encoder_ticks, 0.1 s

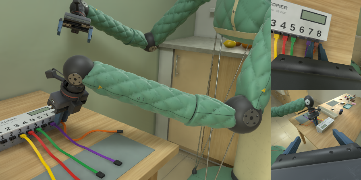R joints 30 31 -24 103 -91 72 -64, 786 -121 270, 14 87 -47, 97 -2 25, 110. L joints 21 11 -10 92 34 -86 142, 844 176 41, 31 -39 -87, -79 -62 0, 16. Torso joints 801. Camera 786 938 402, -23 -92 -33, -97 23 2
2392,2406,1776,3218,1012,2871,1319,110,2289,2176,1931,3089,2434,1067,3662,16,801

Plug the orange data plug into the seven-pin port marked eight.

2392,2406,1776,3218,1012,2871,1319,110,2291,2177,1933,3099,2435,1056,3667,16,801
